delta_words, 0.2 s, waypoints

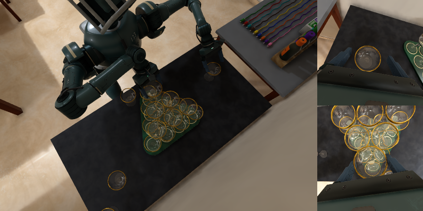R -21 778 355, 30 91 -29, -69 0 -73, 86. L 332 901 567, 42 70 -57, -80 -1 -60, 104. Base. Camera 1044, 1 94 33, 100 -1 0

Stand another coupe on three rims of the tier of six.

R left 1 down 22 away 1 tipaway 0 close 5 L right 4 down 24 near 4 tipaway 0 B500500500
